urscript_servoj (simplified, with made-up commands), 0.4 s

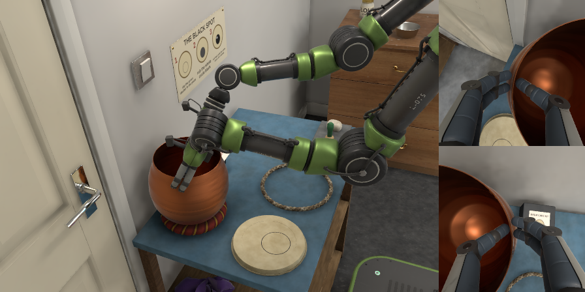R joints -29 45 43 28 -57 86, 738 142 950, 50 -4 -86, 18 -97 15, 3, tips 0 -12 143, 12 8 145, -12 9 145. L joints 13 19 86 30 -77 85, 684 336 950, 41 29 -86, 34 -93 -15, 7, tips 0 15 143, 12 -9 146, -12 -10 145. Torso joints 704. Base. Camera 157 1036 1684, 40 -71 -58, -90 -43 -8
right: servoj([-0.4981, 0.7827, 0.7508, 0.4889, -0.9897, 1.5042])
right: rq_move(248)
right: set_thumb([0.000, -0.012, 0.143])
right: set_index([0.012, 0.008, 0.145])
right: set_middle([-0.012, 0.009, 0.145])
left: servoj([0.2306, 0.3275, 1.5076, 0.5213, -1.3420, 1.4800])
left: rq_move(241)
left: set_thumb([0.000, 0.015, 0.143])
left: set_index([0.012, -0.009, 0.146])
left: set_middle([-0.012, -0.010, 0.145])
set_torso([0.704])
set_base([0.000, 0.000, 0.0000])

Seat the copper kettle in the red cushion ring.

right: servoj([-0.4944, 0.7962, 0.7906, 0.4767, -1.0788, 1.5535])
right: rq_move(255)
right: set_thumb([0.000, 0.000, 0.138])
right: set_index([0.012, -0.005, 0.141])
right: set_middle([-0.012, -0.001, 0.141])
left: servoj([0.2309, 0.3546, 1.5352, 0.5130, -1.4318, 1.5316])
left: rq_move(238)
left: set_thumb([0.000, 0.019, 0.146])
left: set_index([0.012, -0.007, 0.147])
left: set_middle([-0.012, -0.008, 0.147])
set_base([0.000, 0.000, -0.0001])
